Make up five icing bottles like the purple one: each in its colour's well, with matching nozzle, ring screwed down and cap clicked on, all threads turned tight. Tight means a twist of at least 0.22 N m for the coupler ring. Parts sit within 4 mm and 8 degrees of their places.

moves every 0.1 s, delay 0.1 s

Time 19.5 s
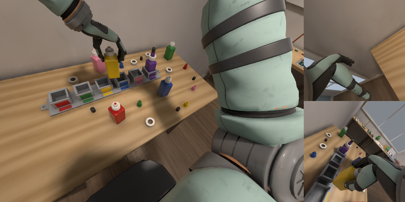C555 R471560329501600500593499536036t512515605i517563605m503563605e519499311 L377530240500600500577500436080t513510603i518411604m503410605e391519158

R473516500500483501500
R481518499500487501500
R490517499500493501500
R497510500501497501500
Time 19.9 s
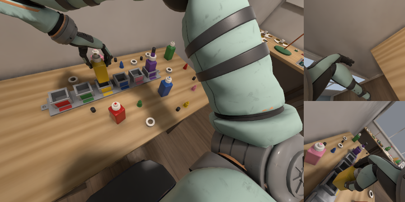C555 R462569329501600500585499553036t512515605i517563605m503563605e513504310 L377530240500600500577500436080t513510603i518411604m503410605e391519158

hold
hold
hold
R502498500
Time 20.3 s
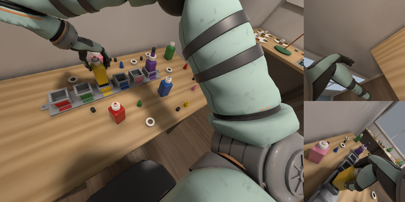C555 R461570329500600501584499554036t512515605i517563605m503563605e512505311 L377530240500600500577500436080t513510603i518411604m503410605e391519158

hold
R503498501
hold
Rt502521495
hold
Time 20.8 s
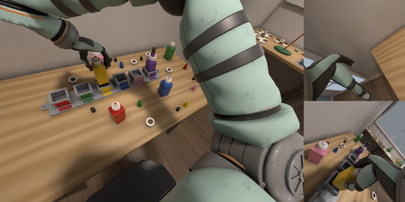C555 R462570330500600501584499554036t512515605i517563605m503563605e513505311 L377530240500600500577500436080t513510603i518411604m503410605e391519158

hold
R501506501
R501514502499500501500
R501517501
R501516500e498515507
